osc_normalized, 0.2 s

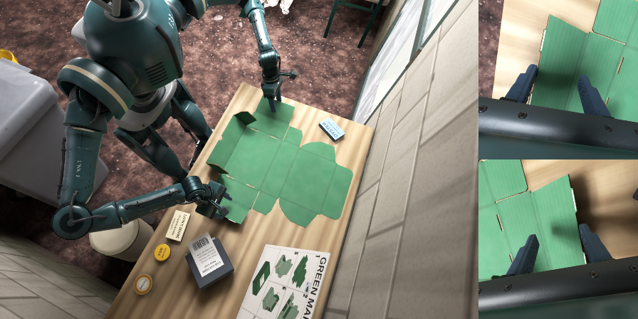R 423 -255 850, 34 17 -92, 0 -98 -18, 61. L 423 243 846, 33 -14 -93, 3 -99 16, 61. Base. Camera 586 -478 1783, -19 40 -90, 91 42 0

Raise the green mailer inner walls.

[0.006, 0.029, 0.083, 0.156, 0.053, -0.035, -0.02, 0.006, -0.028, 0.082, -0.155, 0.056, 0.034, -0.05, 0.000, 0.000, 0.000]
